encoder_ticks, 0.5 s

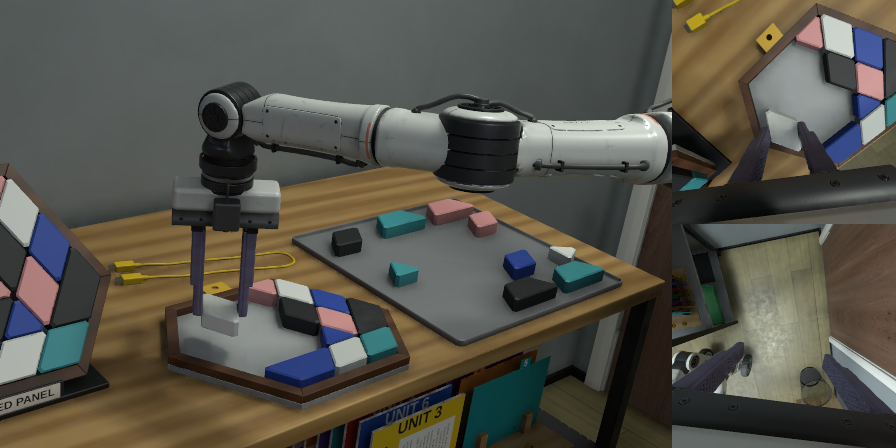R joints -40 125 36 75 118 -88 6, 483 -473 226, 0 0 -100, 0 -100 0, 128. L joints 63 97 -73 58 -82 85 -54, 256 750 78, 0 -2 -100, -26 -96 2, 46. Torso joints 328. Base. Camera -821 1101 692, 83 -39 -39, -37 -92 11
1592,3470,2457,2899,3386,1046,2120,128,2769,3150,1220,2708,1117,3010,1432,46,328,0,0,2048

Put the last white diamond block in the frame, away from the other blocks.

1591,3470,2457,2899,3386,1046,2120,128,2760,3118,1220,2614,1118,2997,1414,36,328,0,0,2048
